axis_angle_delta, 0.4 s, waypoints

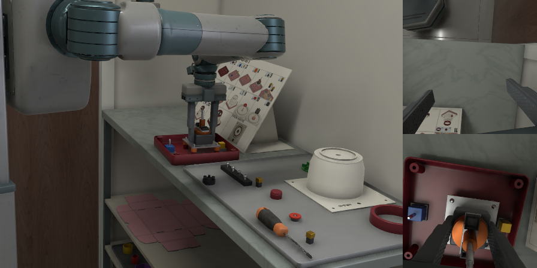R 575 52 53, 0 0 -100, 96 -26 0, 58. L 596 447 266, 0 0 -100, 0 100 0, 128. Base. Camera -430 -1273 554, 58 76 -28, 81 -59 5

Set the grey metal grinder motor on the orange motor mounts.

right position: -0.1 0.0 0.0; rotation: 0.68 0.73 0.07 0.1; gripper: 7.3
left position: 0.0 0.0 0.1; rotation: 0.60 -0.80 -0.02 0.1
base: 0.0 0.0 0.0
